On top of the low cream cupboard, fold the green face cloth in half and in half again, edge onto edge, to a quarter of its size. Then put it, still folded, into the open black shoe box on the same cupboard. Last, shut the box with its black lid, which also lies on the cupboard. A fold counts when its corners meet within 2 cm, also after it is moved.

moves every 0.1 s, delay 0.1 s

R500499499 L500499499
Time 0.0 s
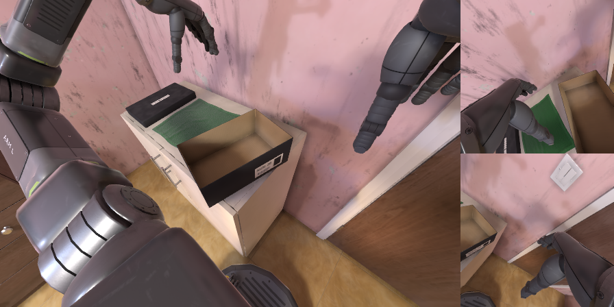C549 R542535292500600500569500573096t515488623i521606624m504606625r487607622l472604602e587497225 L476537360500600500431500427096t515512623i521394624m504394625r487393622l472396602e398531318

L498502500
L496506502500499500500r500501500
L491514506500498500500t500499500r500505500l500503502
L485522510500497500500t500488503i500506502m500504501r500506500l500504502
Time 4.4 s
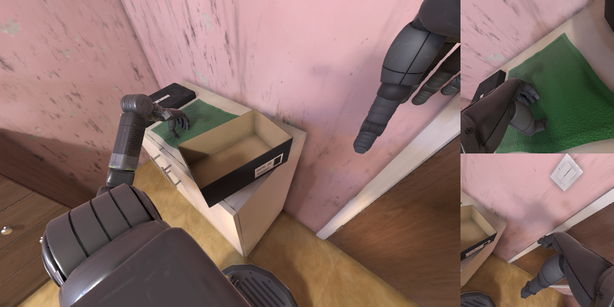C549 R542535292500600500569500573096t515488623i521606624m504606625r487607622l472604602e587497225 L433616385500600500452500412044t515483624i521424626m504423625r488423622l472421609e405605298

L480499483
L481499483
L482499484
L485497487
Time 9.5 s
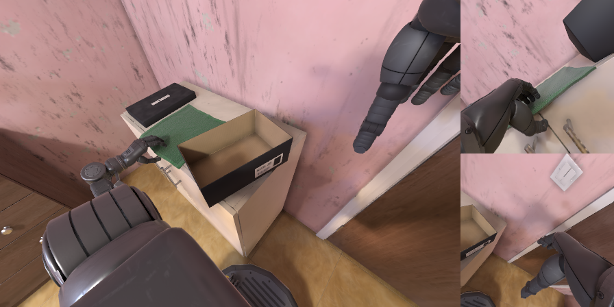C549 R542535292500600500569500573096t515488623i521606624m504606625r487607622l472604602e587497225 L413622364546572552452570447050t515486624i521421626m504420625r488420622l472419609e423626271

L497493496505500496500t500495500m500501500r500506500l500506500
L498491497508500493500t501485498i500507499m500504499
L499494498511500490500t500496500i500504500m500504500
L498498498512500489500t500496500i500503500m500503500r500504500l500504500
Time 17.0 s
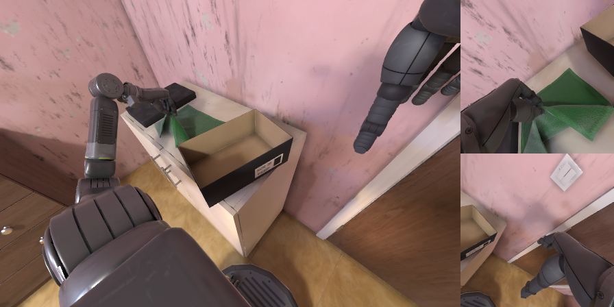C549 R542535292500600500569500573096t515488623i521606624m504606625r487607622l472604602e587497225 L435593389510599510432514428000t516460626i522447627m506450626r488453622l473451609e398591306

L521502523487499512500
L522504523487499512500
L522506522487499511500
L521508521489499510500
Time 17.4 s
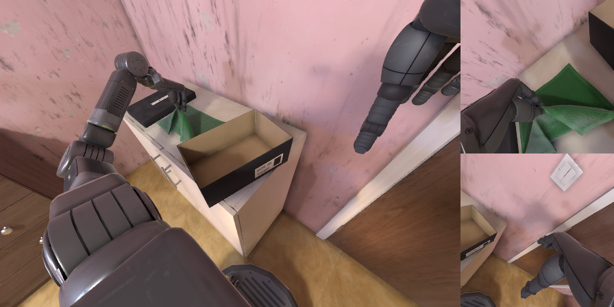C549 R542535292500600500569500573096t515488623i521606624m504606625r487607622l472604602e587497225 L442595398493599491433488427000t516460626i522446627m506450626r488453622l473451609e399569319

L517510519490499510500e514411525
L514511518490498509500e532406526
L514512518491498508500e550426530
L518514519491499508500
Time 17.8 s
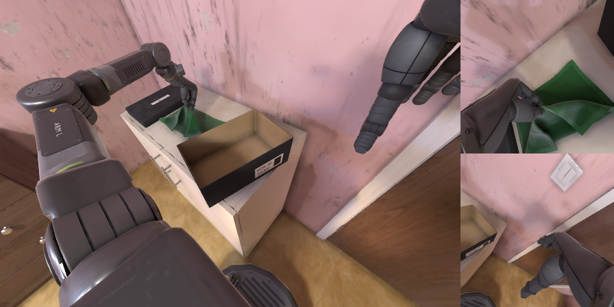C549 R542535292500600500569500573096t515488623i521606624m504606625r487607622l472604602e587497225 L448599405479595476438468428000t516460626i522446627m506450626r488453622l473451609e411535330

L517516517492499507500
L514513512494499505500
L509508507496500503500
L504502502
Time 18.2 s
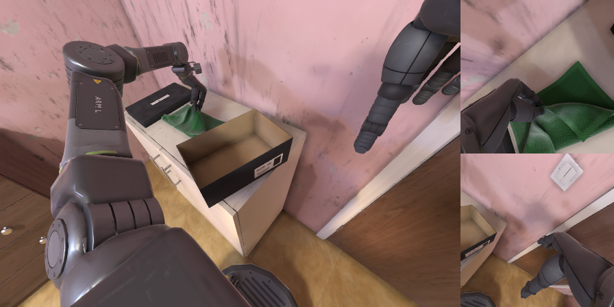C549 R542535292500600500569500573096t515488623i521606624m504606625r487607622l472604602e587497224 L452605410472590467442457431000t516460626i522447627m506450626r488453622l473451609e428532339

hold
L500499498
hold
hold
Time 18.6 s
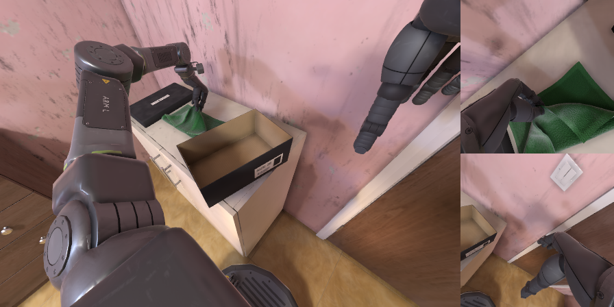C549 R541535291500600500569500573096t515488623i521606624m504606625r487607622l472604602e587497225 L453605411472590467441456432000t516460626i522447627m506450626r488453622l473451609e430533340

hold
L500498498
L499497497
hold
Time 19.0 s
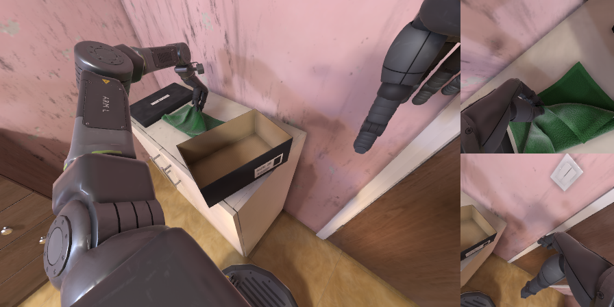C549 R542535292500600500569500573096t515488623i521606624m504606625r487607622l472604602e587497225 L453605411472590467441456432000t516460626i522447627m506450626r488453622l473451609e429532339

hold
hold
L503504501499500501500
L505509504498500502500
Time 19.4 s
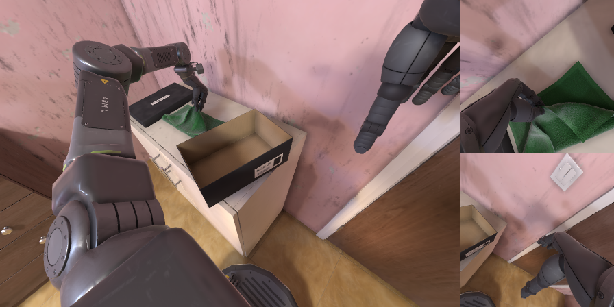C549 R542535292500600500569500573096t515488623i521606624m504606625r487607622l472604602e587497225 L453606411472590466441456432000t516460626i522447627m506450626r488453622l473451609e430533340

L507515506498500502500
L507516506499500502500
L506514504
L504509502500500500500m499512492
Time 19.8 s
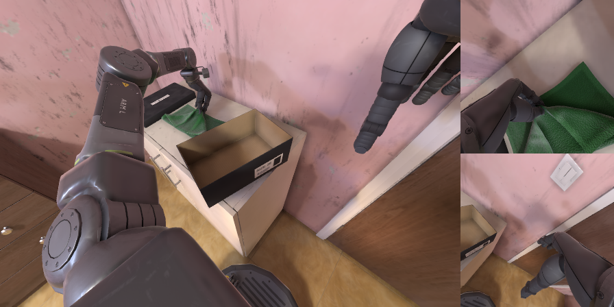C549 R542535292500600500569500573096t515488623i521606624m504606625r487607622l472604602e587497225 L456612413469588464443453433000t516460626i522447627m506450626r488453622l473451609e438538343

L503503501t503466483i497519491m499508494r500497500l499498500
L502498500t500484493i498510496m499502497r500496500l500496500
L502496501t499503499i499497499m499492500r500489500l500491500
L502496501t499500499i499502499m499497500r500496500l500496500
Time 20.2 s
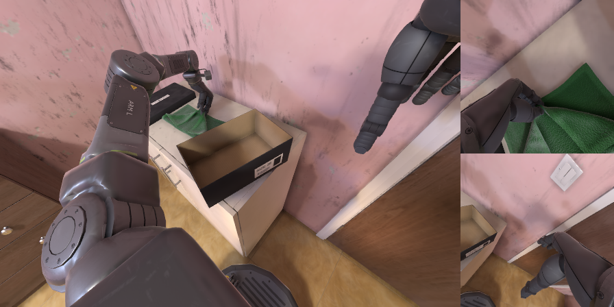C549 R541535291500600500569500573096t515488623i521606624m504606625r487607622l472604602e587497225 L457613414470588464443453433000t516460625i522445626m505448625r488449622l473447609e440539344

L503496500t499506499i499496498m499492500r500492500l499492500
L502496500t500503500i499499499m500497500r500498500l500497500
L502496500t500509499i499492498m500493500r500493500l500493500
L502496501t500503500i500497500m500498500r500497500l501497500
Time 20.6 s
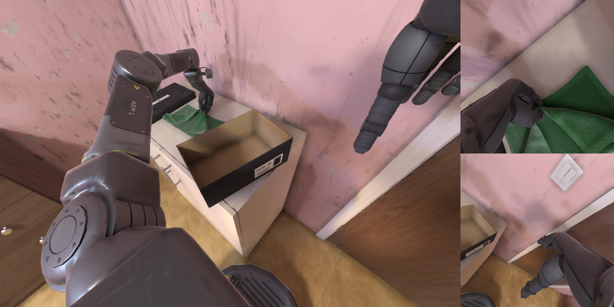C549 R541535291500600500569500573096t515488623i521606624m504606625r487607622l472604602e587497225 L457612415470588464442453433008t515465624i520442625m504441625r487442622l472440609e441540344

L503495501t500507500i501493501m500494500r500493500l500492500
L503492501t500503500i501497501m500497500r500496500l500496500
L503487501502500499500t500508500i500492500m500492500r500491500l500491500
L502480501503500498500t500502500i500498500m500498500r500498500l500498500
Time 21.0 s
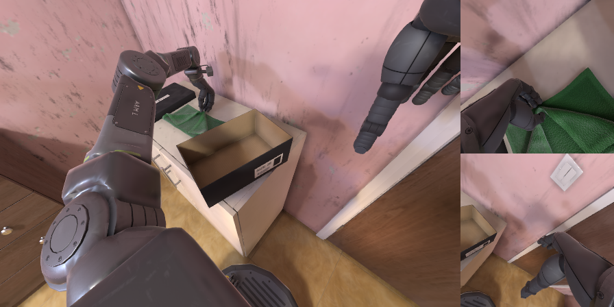C549 R541535291500600500569500573096t515488623i521606624m504606625r487607622l472604602e587497225 L459610416470589465442454433020t515471624i521436625m504436625r487435622l472433609e443539344

L498474498506500495500t500506500i500494500m500494500r500494500l500494500
L495471494508500493500t501502500i500498500m500498500r500498500l500498500
L494475492508500493500t500508500i500492500m500492500r500492500l500493500
L496482493506500495500i500494500
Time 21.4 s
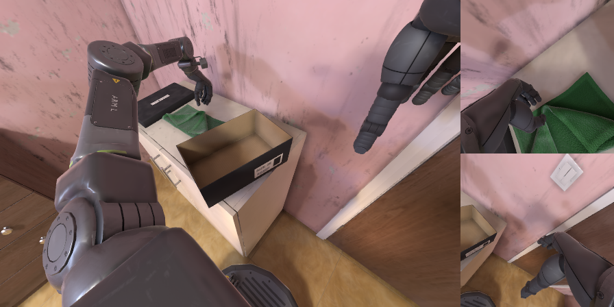C549 R541535291500600500569500573096t515488623i521606624m504606625r487607622l472604602e587497225 L458600416477594473439465429031t515476624i521430625m504430625r487429622l472428609e431532340

L499490496504500497500t500505500
Ll500498500
hold
L500498498
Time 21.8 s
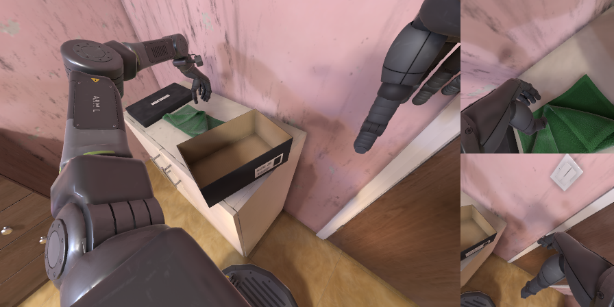C549 R542535292500600500569500573096t515488623i521606624m504606625r487607622l472604602e587497225 L458598415480595477438469428040t515481624i521426625m504426625r487425622l472423609e427531338

hold
hold
L500501498502501500500
L501504498505502500500
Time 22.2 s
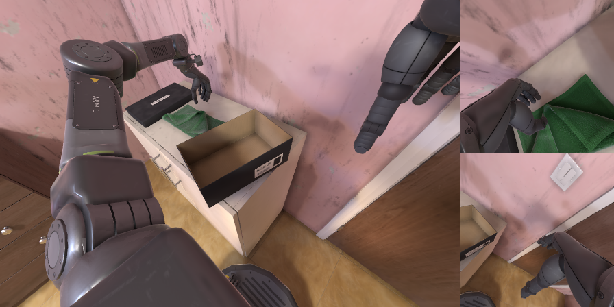C549 R542535292500600500569500573096t515488623i521606624m504606625r487607622l472604602e587497225 L458598415480595478438470428040t515481624i521426625m504426625r487425622l472423609e426531338

L502509498510503501500
L503513497514504501500e480500490
L503515496516505501500
L503516497515505500500
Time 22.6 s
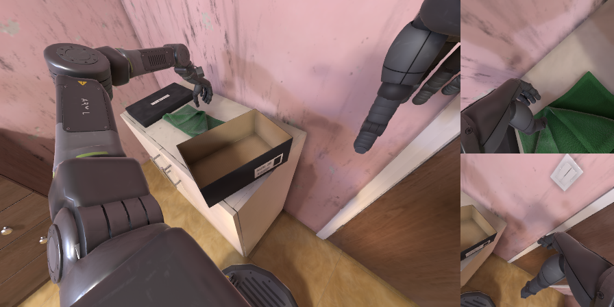C549 R541535291500600500569500573096t515488623i521606624m504606625r487607622l472604602e587497225 L458603415478597495434481427040t515481624i521426625m504426625r487425622l472423609e419531334

L502516498513504500500
L501516499511502500500
L499514500508501500500
L497512501506501500500
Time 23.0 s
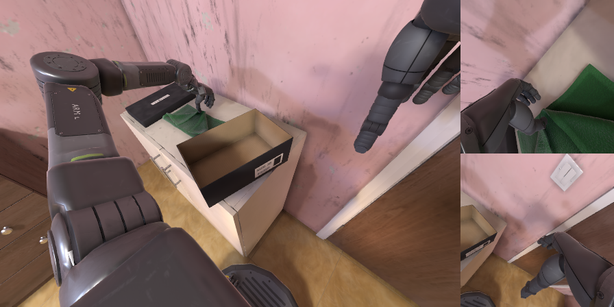C549 R542535292500600500569500573096t515488623i521606624m504606625r487607622l472604602e587497225 L459610416478597511431493428040t515481624i521426625m504426625r487425622l472423609e414533332

L493509503505500501500
L490505506505500501500
L487500509505500502500
L485498510504500503500
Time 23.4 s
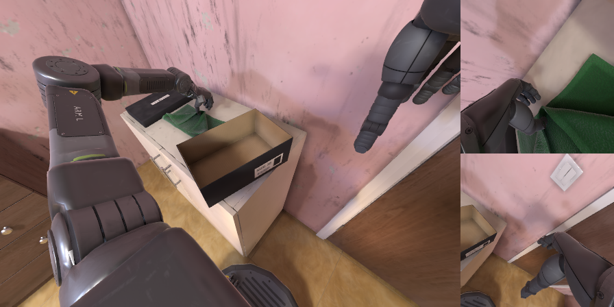C549 R542535292500600500569500573096t515488623i521606624m504606625r487607622l472604602e587497225 L455613419477596518431497427040t515481624i521426625m504426625r487425622l472423609e413535332

L485497511503500503500
L485498512502500503500
L485497514
L485496515501500501500
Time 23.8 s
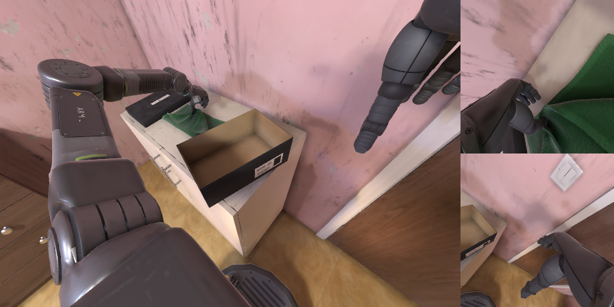C549 R542535292500600500569500573096t515488623i521606624m504606625r487607622l472604602e587497225 L449613425473594520431496427040t515481624i521426625m504426625r487425622l472423609e414536333

L486496515
L487497514
L491497510
L494497506
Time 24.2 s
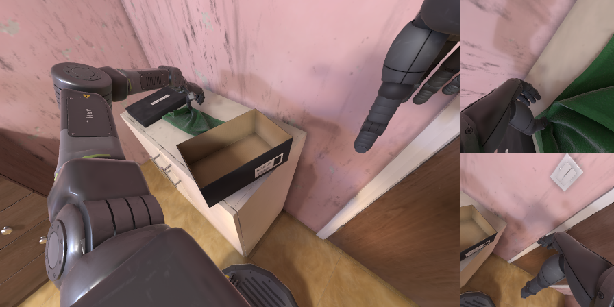C549 R542535291500600500569500573096t515488623i521606624m504606625r487607622l472604602e587497225 L444612431473594521431496427040t515481624i521426625m504426625r487425622l472423609e417539335

L497497502
L499497500
hold
hold
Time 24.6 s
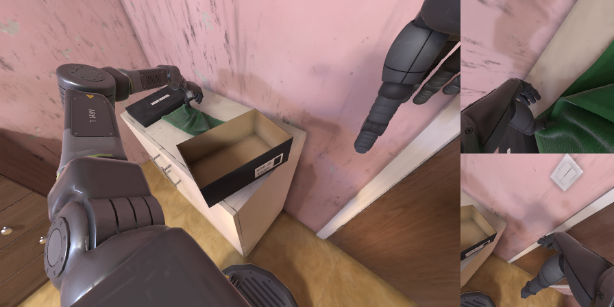C549 R542535291500600500569500573096t515488623i521606624m504606625r487607622l472604602e587497225 L443612432473594521431496427040t515481624i521426625m504426625r487425622l472423609e417540335

hold
hold
L503499497499500498500
L506499495498500496500
L510499491496500493500
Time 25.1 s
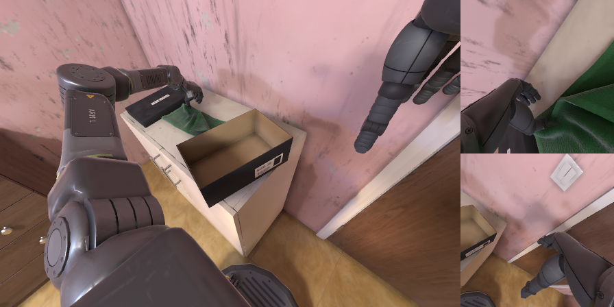C549 R542535291500600500569500573096t515488623i521606624m504606625r487607622l472604602e587497225 L444612432475595520431497427040t515481624i521426625m504426625r487425622l472423609e417540335

L514499488494500491500
L516500487493500490500
L516500487492500489500
L515500486492500490500
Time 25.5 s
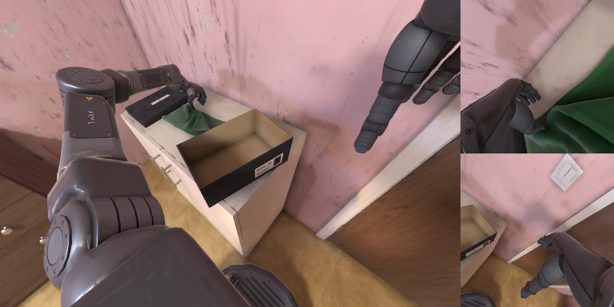C549 R542535291500600500569500573096t515488623i521606624m504606625r487607622l472604602e587497225 L450613428486598512431499428040t515481624i521426625m504426625r487425622l472423609e416542335

L514499485492500491500
L513499485493500492500
L512498486493500492500
L513498486493500492500
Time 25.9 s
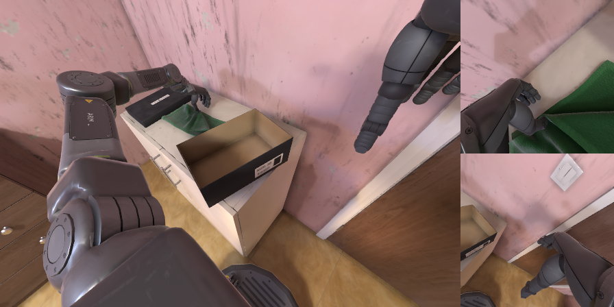C549 R542535291500600500569500573096t515488623i521606624m504606625r487607622l472604602e587497225 L456614422498600501431500428040t515481624i521426625m504426625r487425622l472423609e415543335

L514497485493500493500
L514498485494500494500
L516497485495500494500
L517496485496500495500
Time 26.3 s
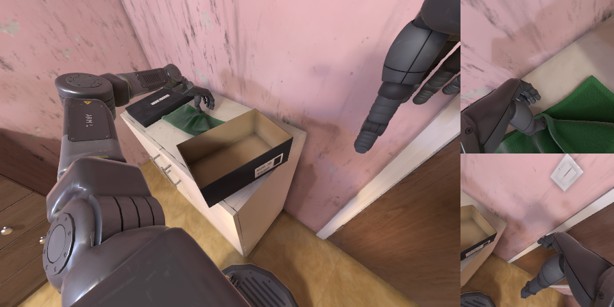C549 R542535291500600500569500573096t515488623i521606624m504606625r487607622l472604602e587497225 L462613416508599492431500428040t515481624i521426625m504426625r487425622l472423609e414544334

L517495485497500496500
L517495486498500498500
L517496486
L514496489
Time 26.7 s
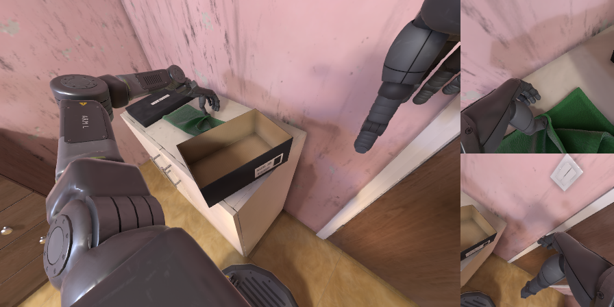C549 R542535291500600500569500573096t515488623i521606624m504606625r487607622l472604602e587497225 L469612411512599488431500428040t515481624i521426625m504426625r487425622l472423609e413543333

L509497492
L504498495
hold
hold
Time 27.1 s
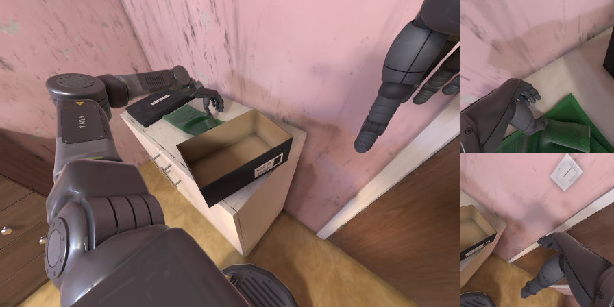C549 R542535292500600500569500573096t515488623i521606624m504606625r487607622l472604602e587497225 L472612409512599488431500428040t515481624i521426625m504426625r487425622l472423609e412543333

hold
L498495496501502499500t500499500i500501500m500501500r500501500
L497492492503504499500t500498500i500502500m500502500r500503500l500502500
L496487487505508498500t500494500
L495484482507511497500t500498500m500502500l500501500
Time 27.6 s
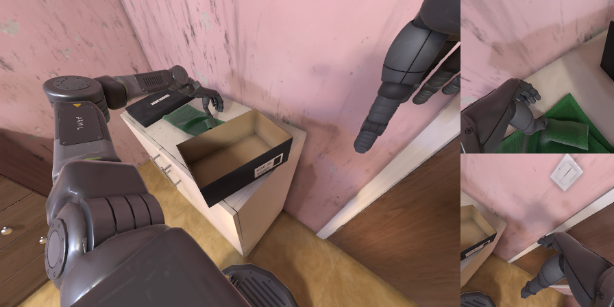C549 R541535291500600500569500573096t515488623i521606624m504606625r487607622l472604602e587497225 L471610407513599490428502430038t515480624i521427625m504427625r487426622l472424609e408545330

L494484480509513495500t500496500i500502500m500502500r500502500l500502500
L493488478509514494500t501489498i500507499m500504499l500503500
L493492477509514493500t500501500i500501500m500501500
L493496477509513492500t500495499i500503499m500503499r500502500
